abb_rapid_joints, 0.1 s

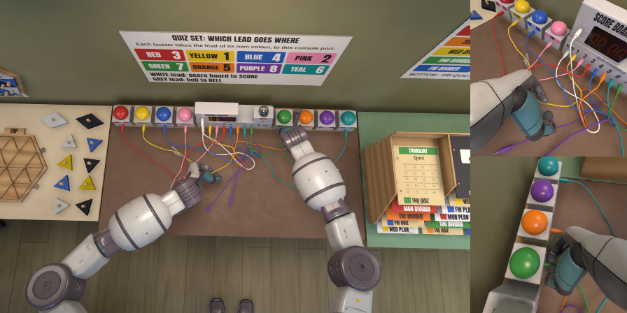R joints 95 21 -87 43 69 -65 137, 1008 -208 45, 43 48 -76, -11 -81 -58, 0, tips 21 45 133, 27 68 137, 9 56 78. L joints 93 39 -89 92 58 -62 127, 811 78 72, 9 -64 -76, -54 -67 50, 10, tips 24 -36 133, 26 -80 135, 9 -55 93. Torso joints 492. Base. Camera 627 -4 1236, 22 0 -98, 2 -100 1
T_ROB_R: MoveAbsJ [95.3,20.8,-86.5,43.2,68.5,-65.4,137.2], vmax, fine, tool0;
T_ROB_R: g_MoveTo 0.0;
T_ROB_R: Set_thumb [20.5,44.9,132.6];
T_ROB_R: Set_index [27.3,68.4,136.9];
T_ROB_R: Set_middle [8.9,55.9,78.2];
T_ROB_L: MoveAbsJ [93.1,38.7,-89.3,92.1,57.6,-61.7,127.5], vmax, fine, tool0;
T_ROB_L: g_MoveTo 10.4;
T_ROB_L: Set_thumb [24.3,-36.4,133.0];
T_ROB_L: Set_index [26.0,-79.8,135.2];
T_ROB_L: Set_middle [8.8,-54.6,92.6];
Set_torso [492.5];
Set_base [0.0,0.0,0.0];

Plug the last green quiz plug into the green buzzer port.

T_ROB_R: MoveAbsJ [95.3,21.4,-86.7,44.5,68.4,-65.5,137.8], vmax, fine, tool0;
T_ROB_R: g_MoveTo 0.3;
T_ROB_R: Set_thumb [27.0,64.3,122.1];
T_ROB_R: Set_index [31.7,47.1,121.8];
T_ROB_R: Set_middle [8.9,56.3,78.4];
T_ROB_L: MoveAbsJ [93.0,38.7,-89.3,92.1,57.6,-61.6,127.5], vmax, fine, tool0;
T_ROB_L: g_MoveTo 10.9;
T_ROB_L: Set_thumb [24.0,-35.6,133.0];
T_ROB_L: Set_index [25.5,-80.0,135.7];
T_ROB_L: Set_middle [8.8,-54.6,92.7];
